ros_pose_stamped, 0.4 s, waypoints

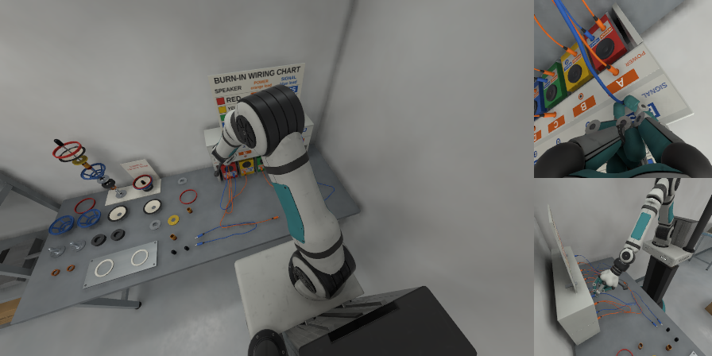R 704 151 252, 69 -3 -72, 72 0 69, 22, tips 0 39 60, -15 10 71, 10 2 143, -9 1 143, 11 0 75. Base. Camera 10 163 918, 57 -20 -79, -33 -94 0
pose: {position: {x: 0.7040, y: 0.1511, z: 0.2523}, orientation: {x: 0.660, y: 0.652, z: 0.256, w: 0.271}}
gripper: {position: 0.0225}
thumb: {thumb_x: 0.0000, thumb_y: 0.0391, thumb_z: 0.0598}
index: {index_x: -0.0150, index_y: 0.0101, index_z: 0.0712}
middle: {middle_x: 0.0097, middle_y: 0.0018, middle_z: 0.1430}
ring: {ring_x: -0.0086, ring_y: 0.0012, ring_z: 0.1430}
little: {little_x: 0.0109, little_y: 0.0005, little_z: 0.0747}
base: {forward: 0.0000, left: 0.0000, turn_left: 0.000}

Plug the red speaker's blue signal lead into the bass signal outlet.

pose: {position: {x: 0.7140, y: 0.1514, z: 0.2552}, orientation: {x: 0.660, y: 0.651, z: 0.258, w: 0.273}}
gripper: {position: 0.0292}
thumb: {thumb_x: 0.0000, thumb_y: 0.0363, thumb_z: 0.0836}
index: {index_x: 0.0059, index_y: -0.0021, index_z: 0.0236}
middle: {middle_x: 0.0077, middle_y: 0.0138, middle_z: 0.1480}
ring: {ring_x: -0.0066, ring_y: 0.0142, ring_z: 0.1480}
little: {little_x: -0.0047, little_y: 0.0048, little_z: 0.0195}
base: {forward: 0.0002, left: 0.0000, turn_left: 0.000}
